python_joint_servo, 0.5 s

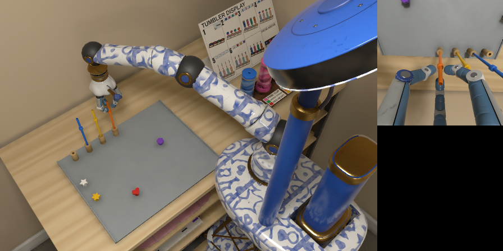R joints -21 58 18 42 -15 81 -29, 616 291 1039, 0 1 -100, 47 88 0, 19, tips 0 -18 147, 15 9 146, -16 8 146. Torso joints 593. Base. Camera -294 634 2084, 48 -38 -79, -64 -77 -2
arm.servo_j([-0.371, 1.010, 0.308, 0.735, -0.257, 1.421, -0.508])
arm.gripper.move(0.019)
arm.move_thumb(0.000, -0.018, 0.147)
arm.move_index(0.015, 0.009, 0.146)
arm.move_middle(-0.016, 0.008, 0.146)
torso.move(0.593)
base.move(0.000, 0.000, 0.000)

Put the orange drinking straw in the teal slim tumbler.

arm.servo_j([-0.366, 1.014, 0.305, 0.778, -0.258, 1.372, -0.502])
arm.gripper.move(0.018)
arm.move_thumb(0.000, -0.016, 0.147)
arm.move_index(0.015, 0.008, 0.147)
arm.move_middle(-0.015, 0.008, 0.146)
